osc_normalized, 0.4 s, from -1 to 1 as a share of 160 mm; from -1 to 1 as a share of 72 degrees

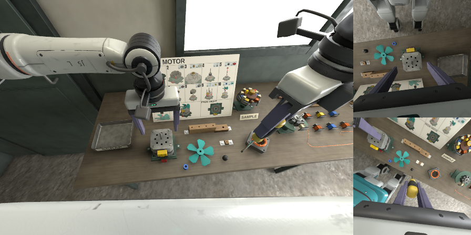R 302 -228 1083, 0 0 -100, 41 -91 0, 29. L 373 56 973, 0 0 -100, -10 99 0, 104. Base. Head -1 54. Camera 143 -1 1353, 59 -1 -81, -2 -100 0

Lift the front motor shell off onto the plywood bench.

[0.000, 0.000, 0.000, 0.000, 0.000, 0.000, 1.00, 0.001, 0.001, -0.144, 0.000, 0.000, -0.008, -0.56, 0.000, 0.000, 0.000, 0.000, 0.000]
